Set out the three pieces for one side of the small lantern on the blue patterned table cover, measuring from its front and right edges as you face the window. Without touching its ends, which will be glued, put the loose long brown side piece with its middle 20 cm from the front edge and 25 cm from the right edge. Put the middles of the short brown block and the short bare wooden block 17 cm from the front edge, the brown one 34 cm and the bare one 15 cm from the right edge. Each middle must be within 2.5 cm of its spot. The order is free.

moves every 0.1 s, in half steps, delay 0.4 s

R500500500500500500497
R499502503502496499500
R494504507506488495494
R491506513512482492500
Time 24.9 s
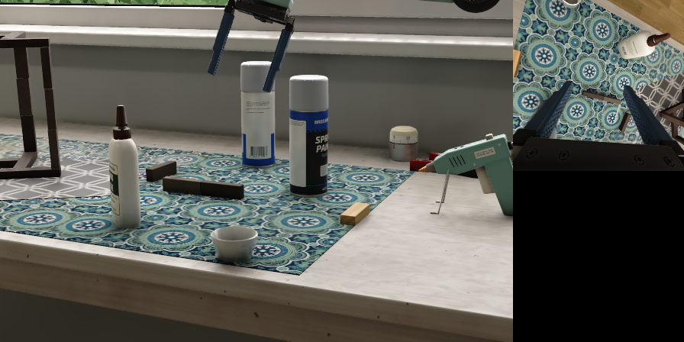C514 R493548580467592477406472521080e584511575

R490508516516476492495
R489508519518470491500
R489508519519470493495
R488506517521470492500
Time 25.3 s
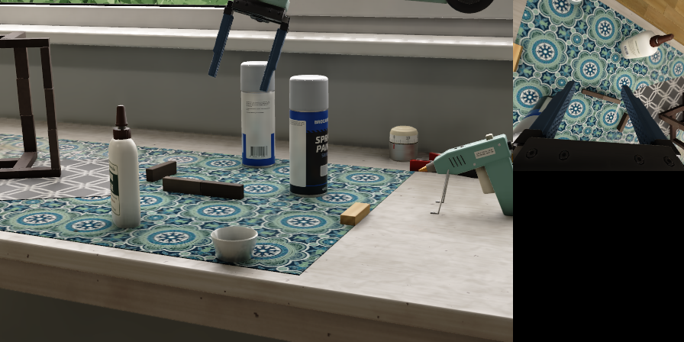C514 R493549582471593478405474515072e581511575

R490506516522470494495
R489504519521470497500
R489504519521470499496
R488504517521470499500
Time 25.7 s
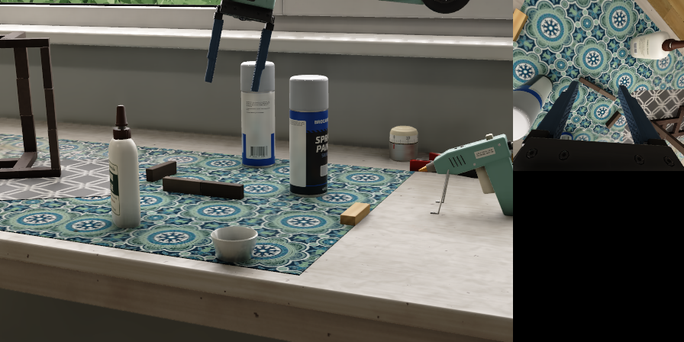C514 R490551586480597487403479490062e572512572

R487504515521470501496
R485504516519468502500
R488506517519468502496
R486506518520470506500
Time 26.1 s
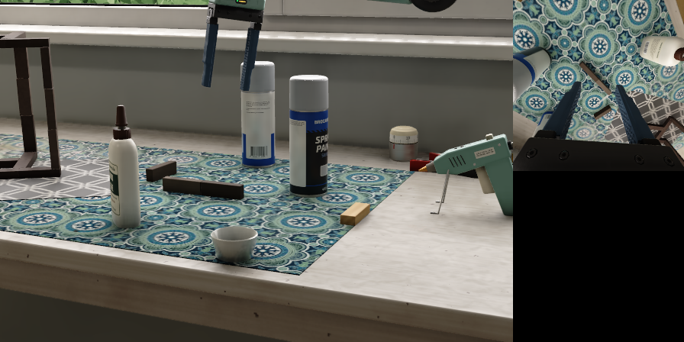C514 R488552589485599499408485464053e567511570

R485508516520470506500
R485508516519470507500
R484508517518470509497
R484508514516470510500
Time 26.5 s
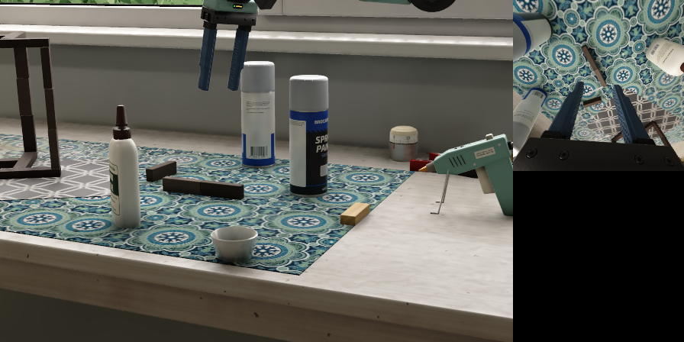C514 R485553593482598510419491441045e566511570

R485510511515474508500
R487510510512480506500
R491508509507486506500
R496504506504492505500
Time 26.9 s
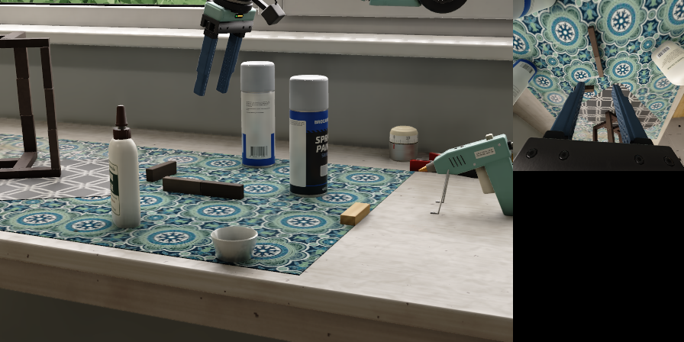C514 R481555597473594518436496423042e570512571

hold
hold
R499502498
R500510500e498510501
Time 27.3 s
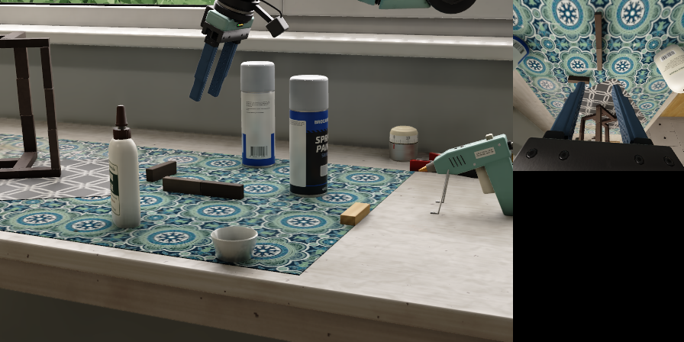C514 R479557599466592521448500415042e573512572

R500522500e498524501
R500536500e498536501
R500546500e501540502
R500550500e501540502
R500546500e500540500
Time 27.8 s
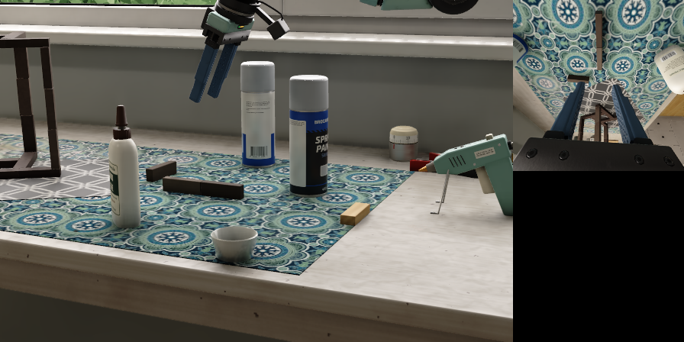C514 R479558599465591521448500415042e574512572

R500540500e500540500
R500540500e500540500
R500540500e500540500
R500538500e500540500
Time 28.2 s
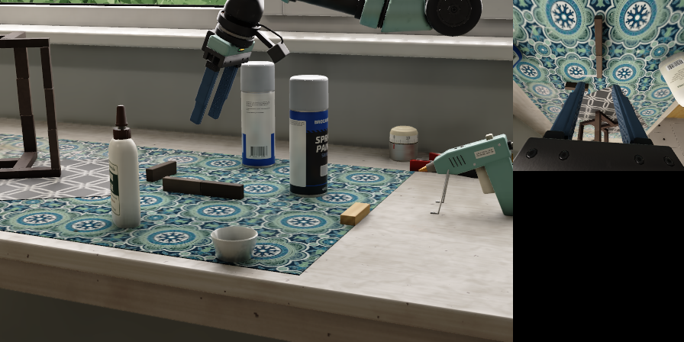C514 R479567599465591521448500415042e574521573

R500536500e500540500
R500534500e499540498
R500524500e497538499
R500510500
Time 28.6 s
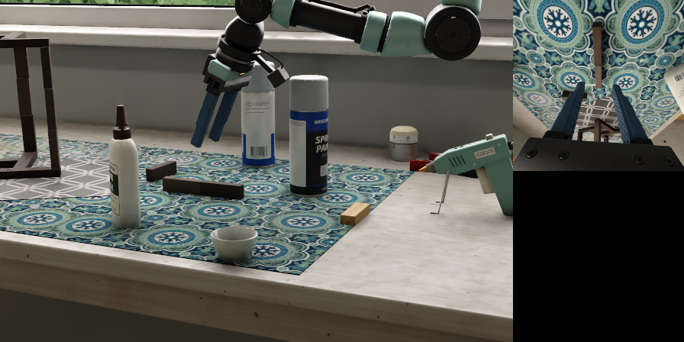C514 R479577599465591521448500415042e574530573

hold
hold
hold
hold
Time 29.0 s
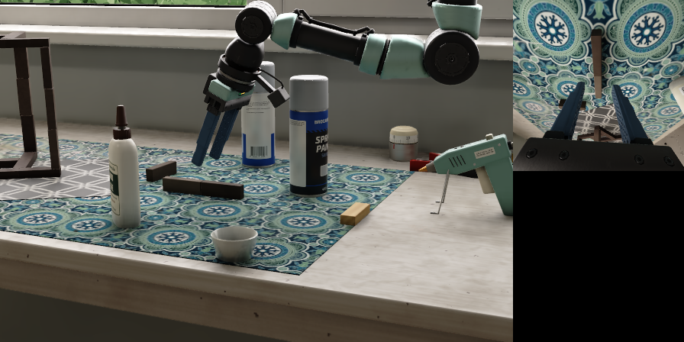C514 R479584599465591521448500415042e574539572

R495518504
R493536508
R493544508
R494546507
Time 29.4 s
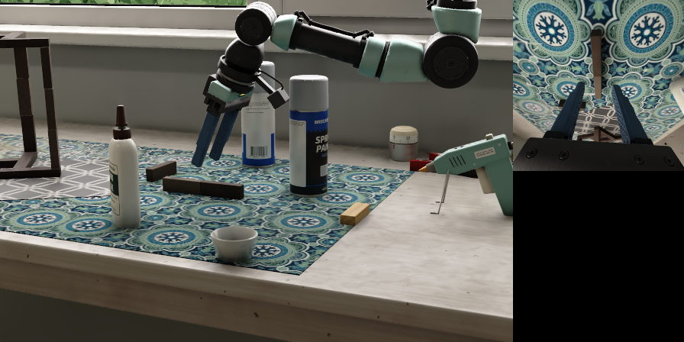C514 R479584599465591521448500415042e574539572

R497540504
R499528503
R500516500
hold
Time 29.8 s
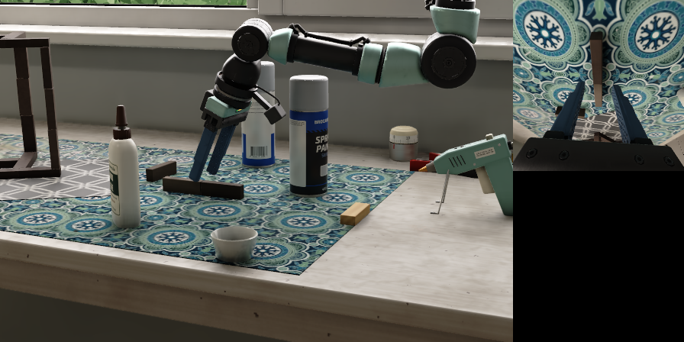C514 R477592600465591521448500415042e573539572

hold
R500500500500500500460
R500500500500500500460
R500500500500500500461
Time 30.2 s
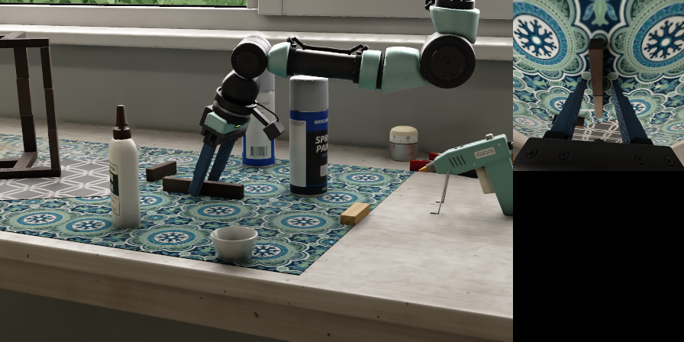C514 R477597600465591521448500415042e573539572

hold
hold
hold
hold
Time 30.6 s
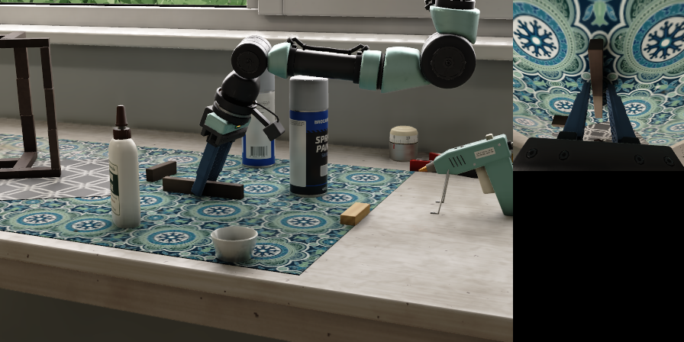C514 R477597600465591521448500415017e573539572

hold
R501476497500498500500
R500454491
R499446474500496500500
R499446452500494500500
R499466428499492498500
R498492412499490498500
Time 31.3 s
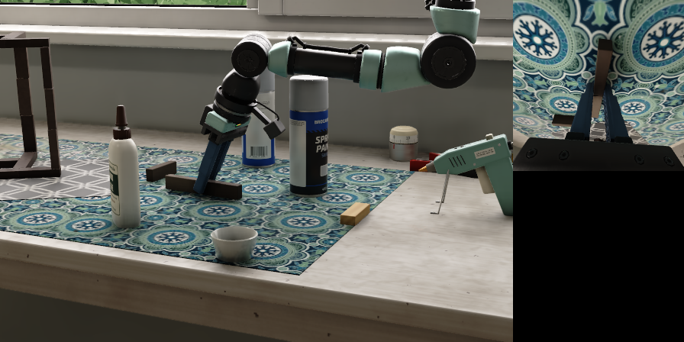C514 R477597600465591521448500414014e573539572

R498516421500492500500
R501536442500494500500
R502542466498496501500
R499534485
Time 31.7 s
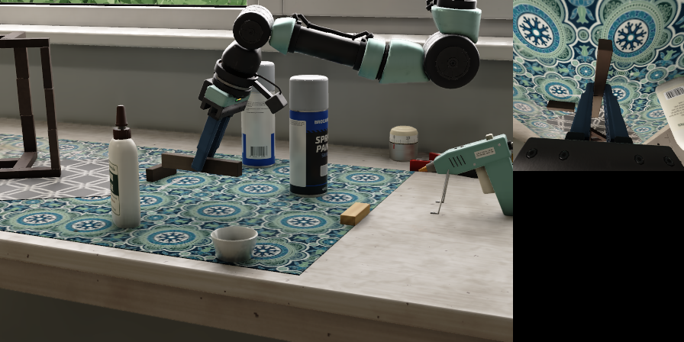C514 R477585590464591519452500412014e574539572

R500520496500498500500
hold
hold
hold
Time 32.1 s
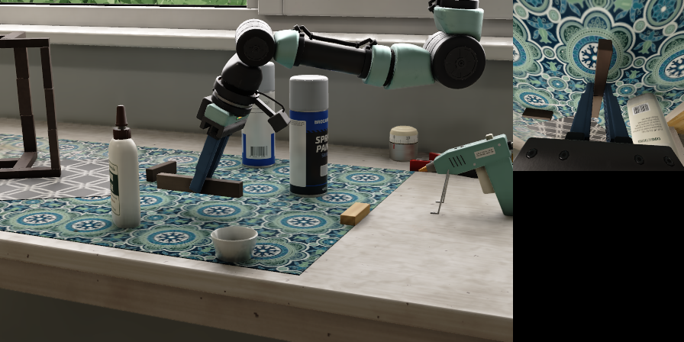C514 R477591576464591518457500410014e575539572

R500512500
R500522500
R498520501
R500512500
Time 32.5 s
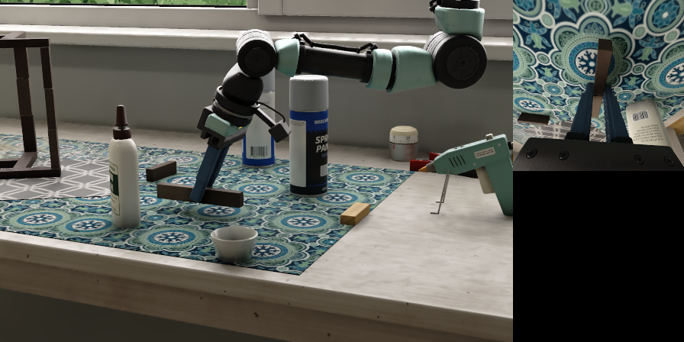C514 R477593576463591517457500410014e575539572

hold
R500502500500500500515
R500502500
hold
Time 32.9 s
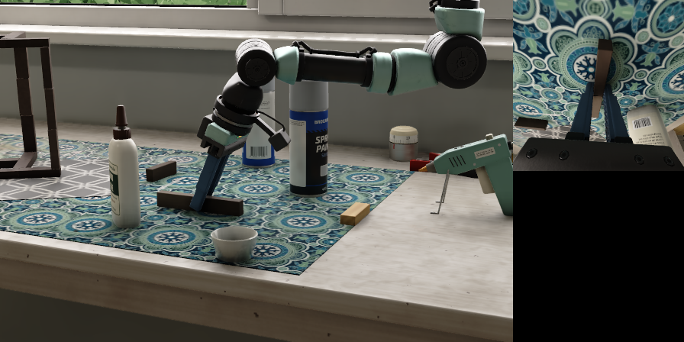C514 R477597576463591518457500410014e575539572

hold
hold
hold
R502482499499494498500
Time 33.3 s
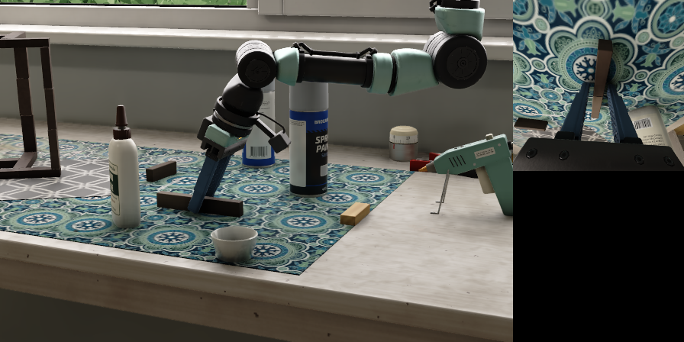C514 R477598576463591518457500410029e575539572

R505462497499484498500
R514452496499476498503
R522450494499470498505
R533458491498468496500
R544468490498466496504
R552478489498466496500e546492531
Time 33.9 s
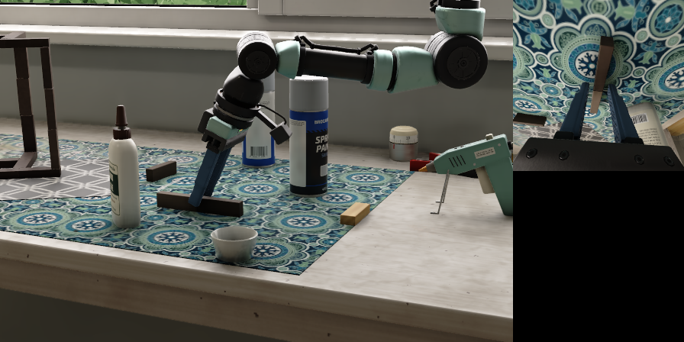C514 R477593576463592515463500407029e576539572

R560486487500466496504
R565494487501466497500
R566498486500466496504
R566500486500466496500
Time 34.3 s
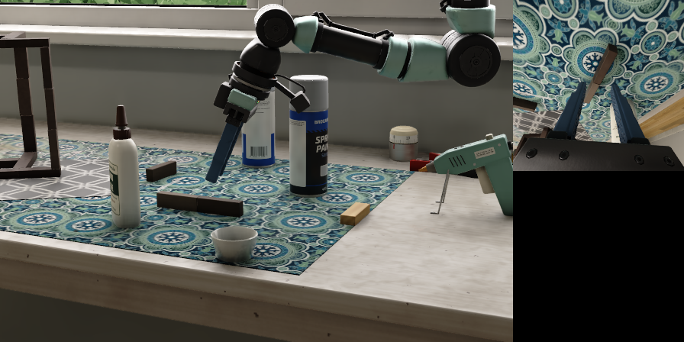C514 R485584574462592505486500401038e583539575

R568500485500466496504
R568502485500466496500
R569502487501466497503
R567502488501466497500e550462540
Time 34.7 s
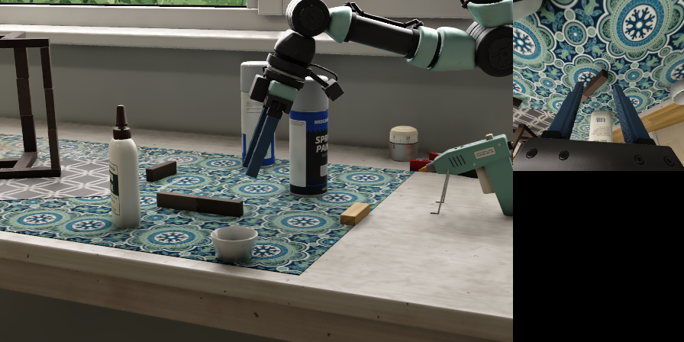C514 R499582571465593496513500401046e595535583

R567504488500466496503
R567506488501466497500
R566506486501468497500
R559508490501472497500
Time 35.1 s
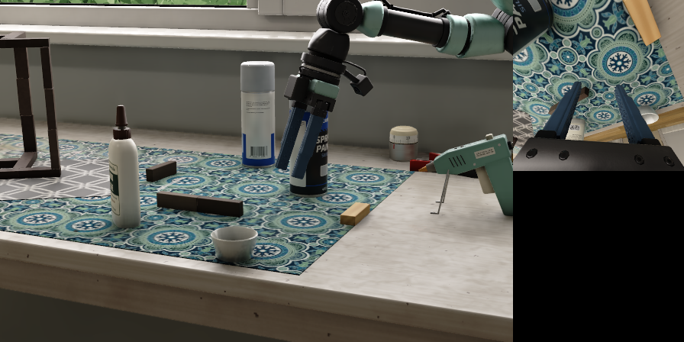C514 R514582568469594487538500408053e607529590

R549508492501474497500
R537508494501480497500
R524506495501488497500
R513504498500494500500
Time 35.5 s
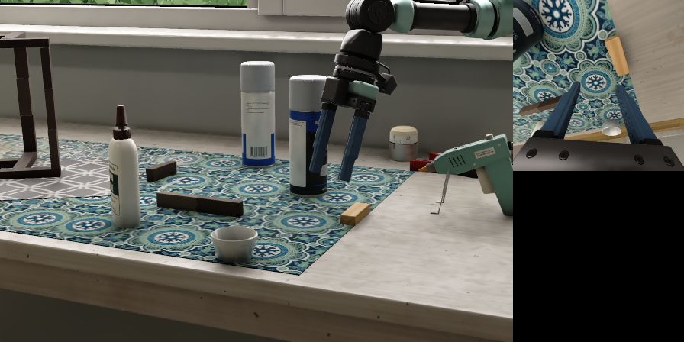C514 R529583565475595481561500421056e617519598

R504502500500498500500
hold
hold
R496502497500494500500
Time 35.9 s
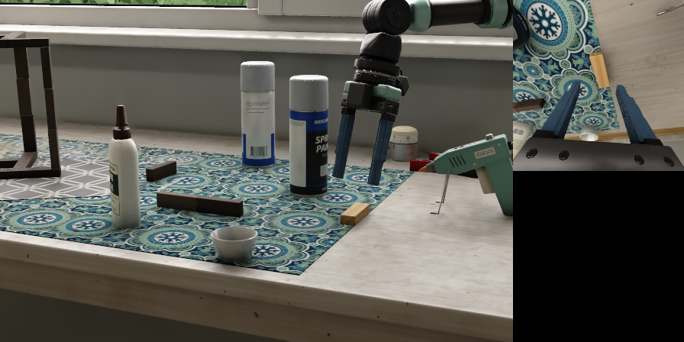C514 R538585564480596479572500431056e621514602

R496506495500488500500
R496516497500486500500
R496526497500488500500
R498536496500492500500e486506509
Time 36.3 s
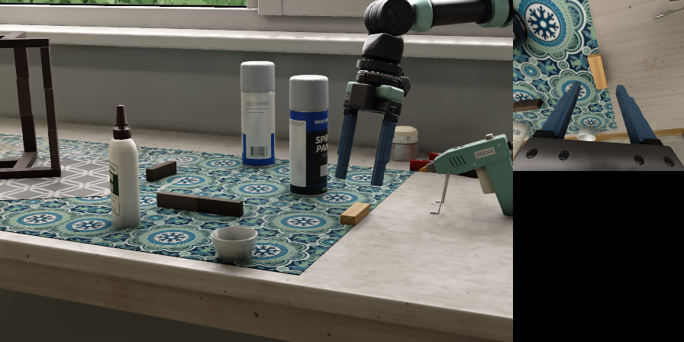C514 R538585564480596478573500431056e621513603

R499544498e489506505
R500540500
R500528500
R500514500
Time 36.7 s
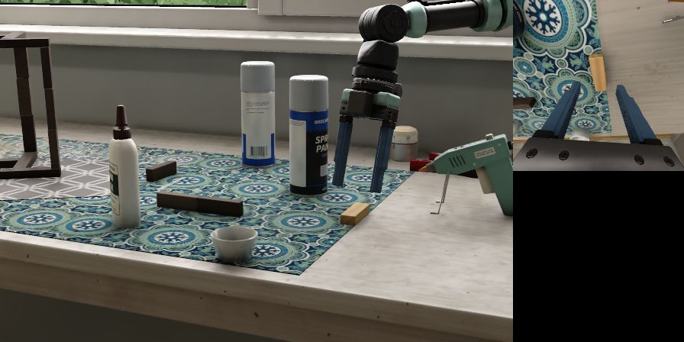C514 R538588563482596477579500439056e618515604

hold
hold
R500500500500500500460
R500500500500500500460
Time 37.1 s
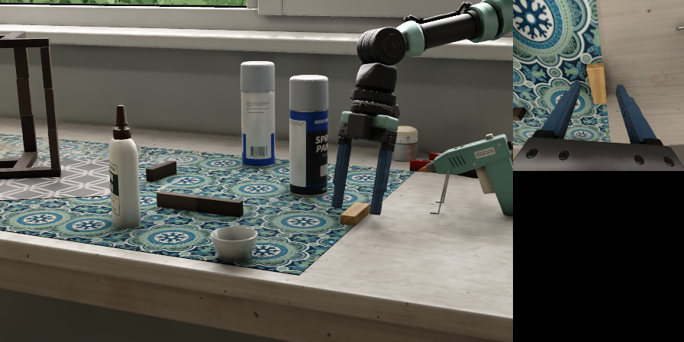C514 R538597562483596476580500440056e616516605

R500500500500500500460
R500500500500500500465
hold
hold
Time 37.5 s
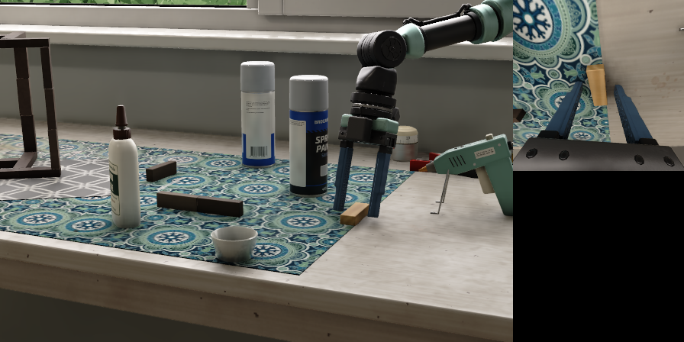C514 R538597562483596476580500440042e616516604

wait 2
R498484501500508500500
R493468499500516500500
R484460499500522500500
R474460497500528500500
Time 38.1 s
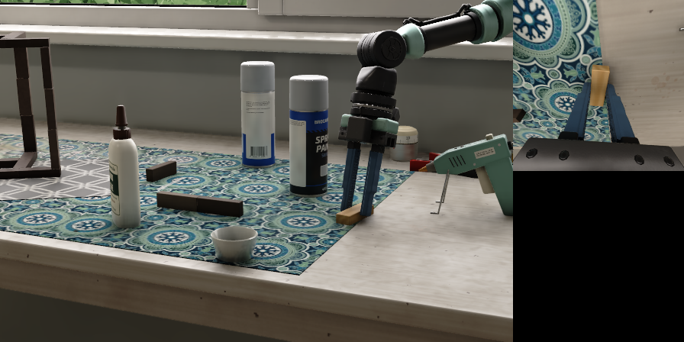C514 R538597562483596476580500440023e616516604

R465466497500532500500
R460474495500534500500
R455482495500534500500
R453486494500534500500
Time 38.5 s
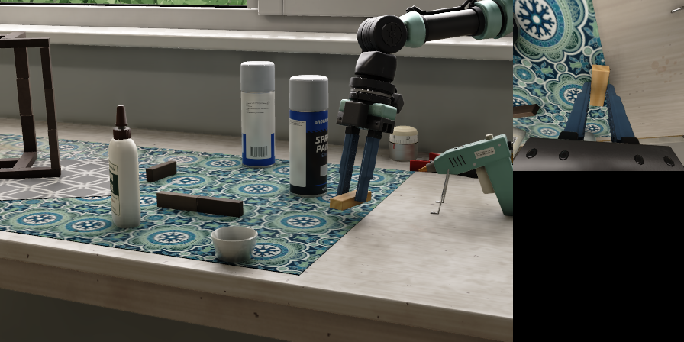C514 R536591562480596478573500432023e618517602

R450492493500534500500
R448496494501534502500
R447498492501534502500
R447500492500532500500
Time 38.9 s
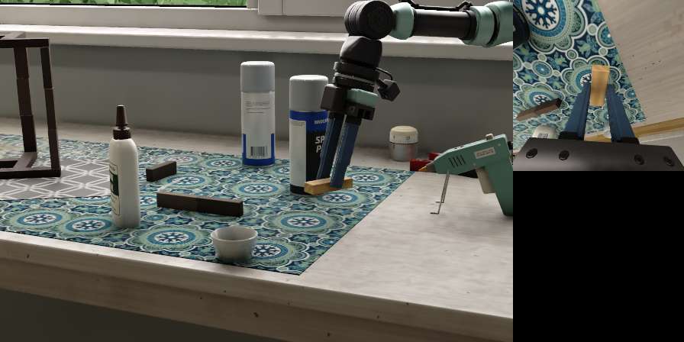C514 R526585561475596485550500414023e615523594

R448504494500532500500
R451508494500534500500
R453512494500534500500
R457518494500532500500
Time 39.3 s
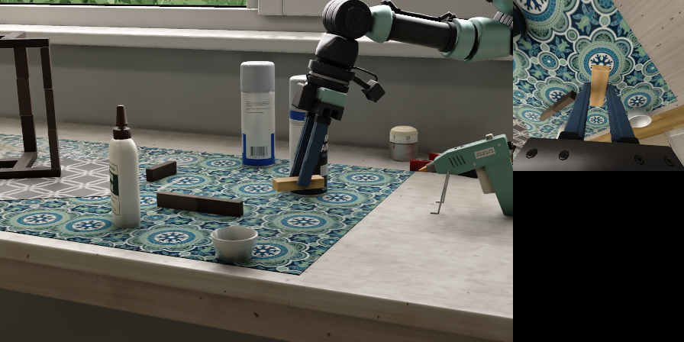C514 R514584559471596492526500403023e606531586

R464524495500528500500
R471526496500524500500
R484526499501518502500
R493526499501512502500
